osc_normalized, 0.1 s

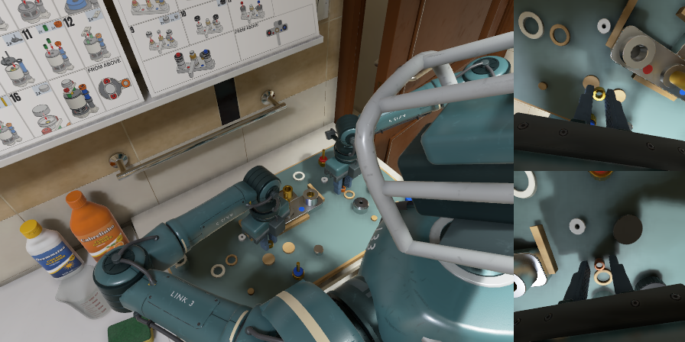R 446 -186 865, 0 0 -100, 9 -100 0, 30. L 382 100 909, 0 0 -100, 26 -97 0, 19. Base. Camera -57 310 1661, 63 -29 -72, -50 -86 -9

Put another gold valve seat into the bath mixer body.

[0.000, 0.000, 0.000, 0.000, 0.000, 0.000, 0.45, 0.124, -0.027, 0.020, 0.000, 0.000, 0.000, 1.00, 0.000, 0.000, 0.000]
